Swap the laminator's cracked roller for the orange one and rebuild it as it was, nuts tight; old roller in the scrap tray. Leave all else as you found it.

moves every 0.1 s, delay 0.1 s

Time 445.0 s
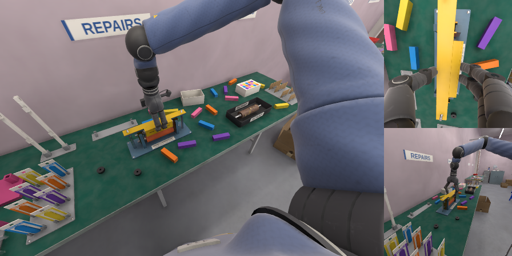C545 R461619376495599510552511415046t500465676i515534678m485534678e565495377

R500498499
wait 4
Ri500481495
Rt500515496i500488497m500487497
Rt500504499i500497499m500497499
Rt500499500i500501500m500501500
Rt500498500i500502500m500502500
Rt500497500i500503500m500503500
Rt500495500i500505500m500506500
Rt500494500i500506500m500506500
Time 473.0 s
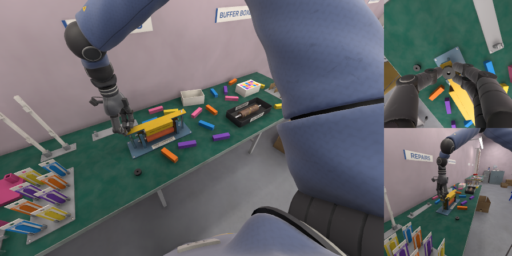C545 R430613360500600500499500600020t500477676i515519678m485520677e526471360

R504500501
R503499499
R501501498
R500501498
R501502498
R500503498
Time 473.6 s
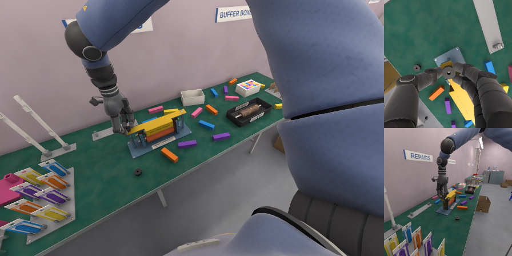C545 R430613360500600500499500600020t500478676i515519678m485521678e526471360

hold
R502502499
R503500498
R503501498
R501502499
R500502499
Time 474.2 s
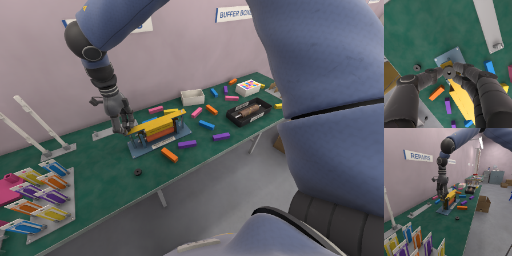C545 R430613359500600500499500600020t500478676i515520678m485521678e526471360

R499503499
hold
R500503499
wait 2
R500503499500520500500
R500503499500541500500
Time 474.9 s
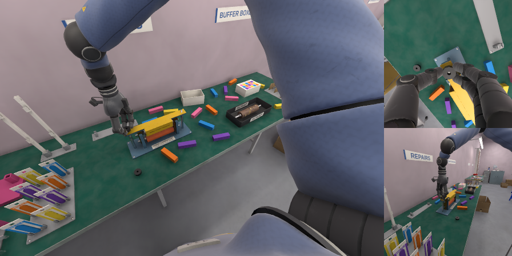C545 R430614360500600500509500600020t500478676i515520678m485521678e526472361

R500503500500550500500
R500503500499551500500e504518513
R500503500499551500500
R500503500499552500500
R500503500500552499500
